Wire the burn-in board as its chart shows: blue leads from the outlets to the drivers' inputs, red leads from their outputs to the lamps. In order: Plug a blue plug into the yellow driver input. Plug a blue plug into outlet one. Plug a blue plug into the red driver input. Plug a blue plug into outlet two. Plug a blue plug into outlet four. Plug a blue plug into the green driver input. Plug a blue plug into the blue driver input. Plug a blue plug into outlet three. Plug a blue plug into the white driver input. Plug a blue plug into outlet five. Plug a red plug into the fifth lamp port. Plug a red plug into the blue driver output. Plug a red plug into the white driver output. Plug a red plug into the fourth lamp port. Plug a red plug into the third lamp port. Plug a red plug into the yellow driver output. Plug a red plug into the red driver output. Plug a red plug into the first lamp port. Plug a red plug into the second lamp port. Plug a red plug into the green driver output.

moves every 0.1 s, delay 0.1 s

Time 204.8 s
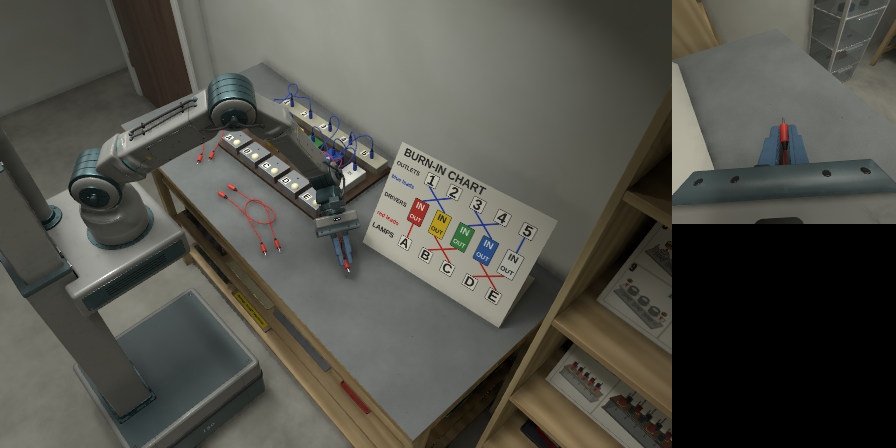C549 R501778460521561424404500473011e442673486

R485460537518505505500
R483464540522506506500
R482467542525506505500
R481471545526506505500
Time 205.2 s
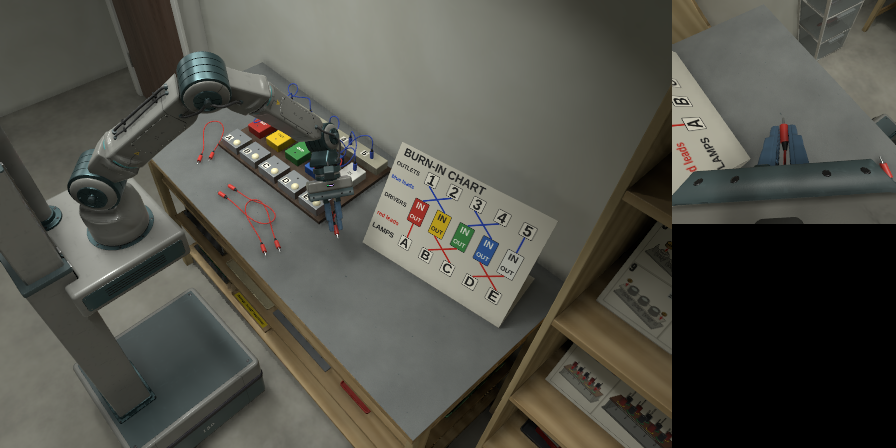C549 R494762475512580442402500480011e431657481

R480474547526506505500
R480477549526507504500
R480480550526507503500e484486482
R479484551526506503500e486489481
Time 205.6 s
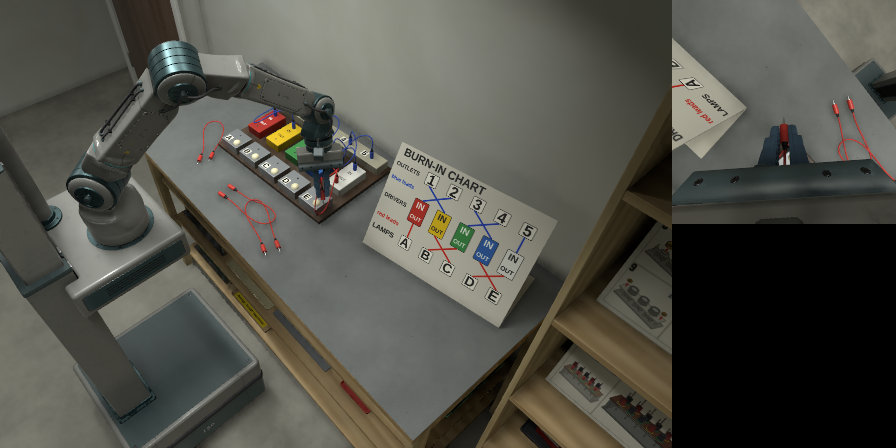C549 R486751496503597474401501489011e421647474

R479488551526506502500e488492483
R478494552527507502500
R478500553527507501500
R479511550527506500500
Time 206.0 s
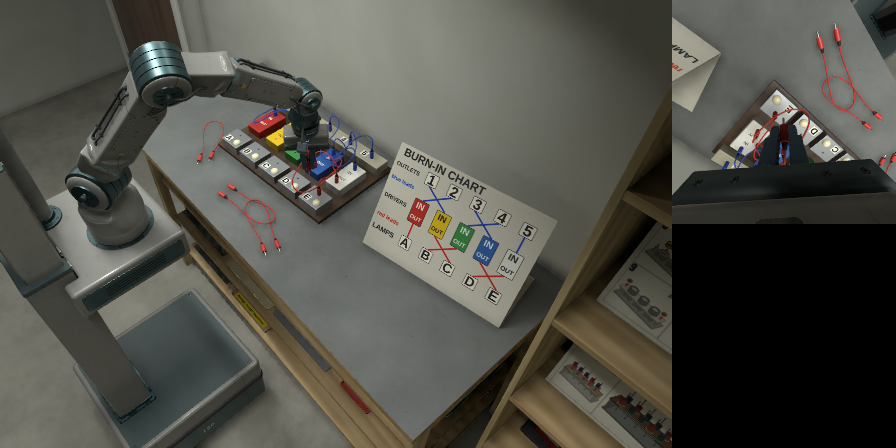C549 R476747517500599511400500499011e416643467

R481522546527506499500
R486535536527506499500
R491543525525506499500
R495539513519505499500
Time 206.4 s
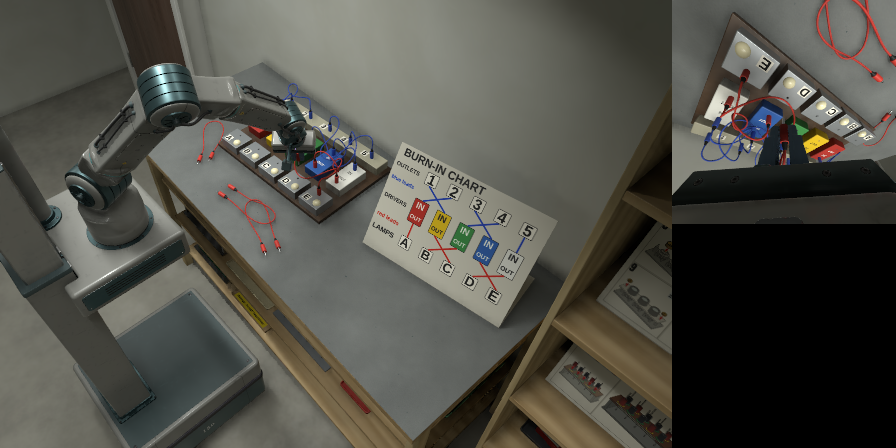C549 R469758535503588547400500507011e420648458

R497529506512504499500
R499516503
R500506501
hold
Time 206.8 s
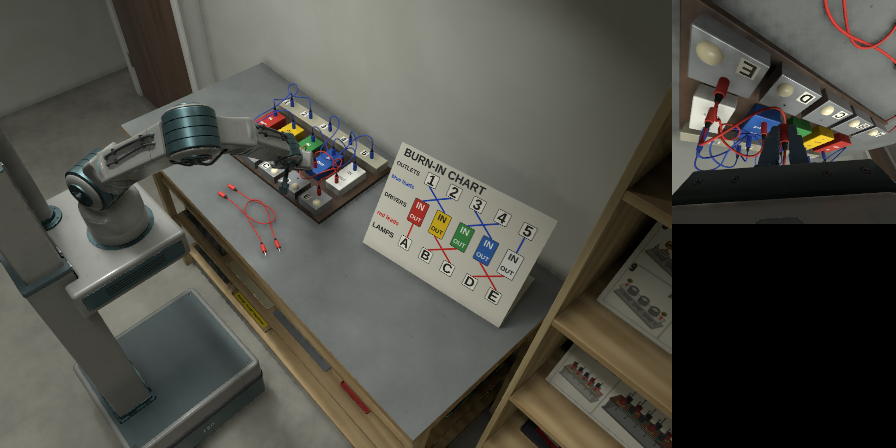C549 R468768537507580559401500512011e429662448

hold
R499508500
R497515501
R497516502
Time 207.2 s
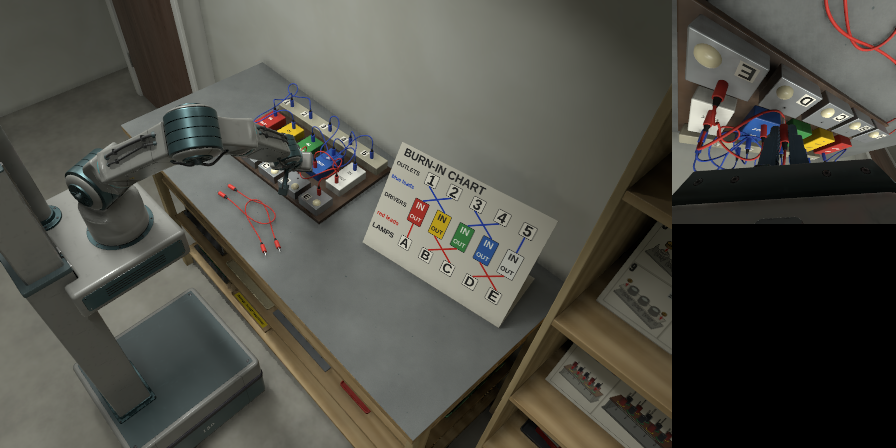C549 R468771537507581559401500512011e430662448

R499512501
R500510500
R500507500
R499505500
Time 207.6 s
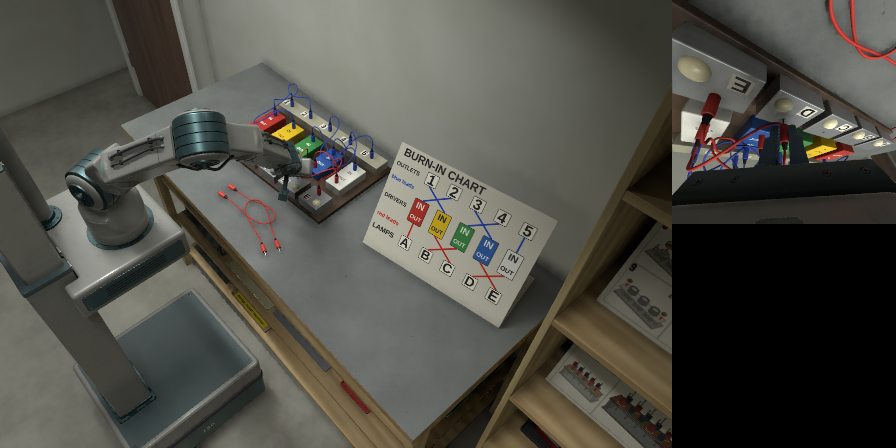C549 R467775538507580559401500512011e433666449

hold
hold
hold
R500504500
R500508500
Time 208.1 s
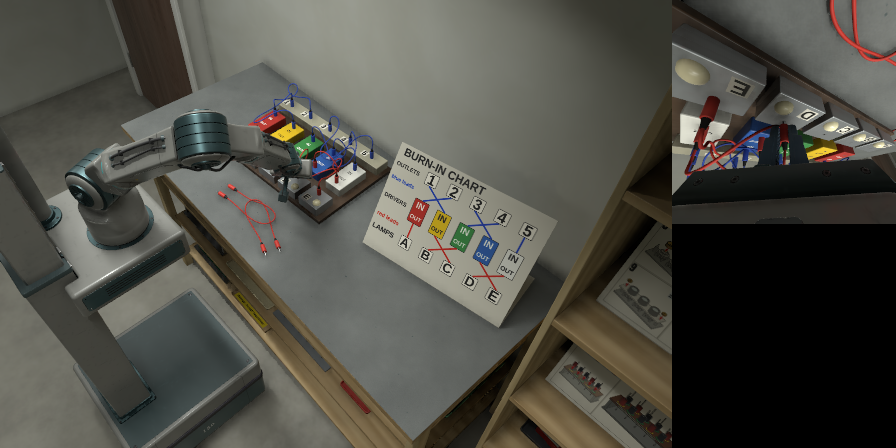C549 R467776538507580559401500512011e433666449

R500511500
R500513500499500500500
hold
hold
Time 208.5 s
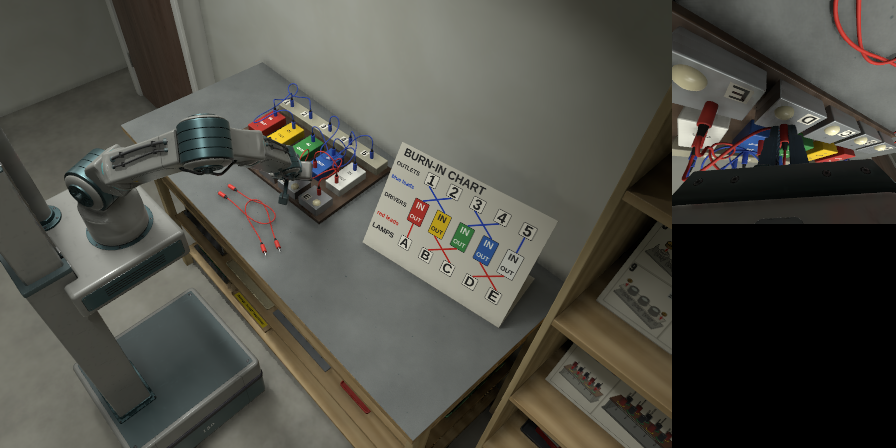C549 R467778538508580560401501512011e434668449

R500505500
R500502500
R500501500
hold
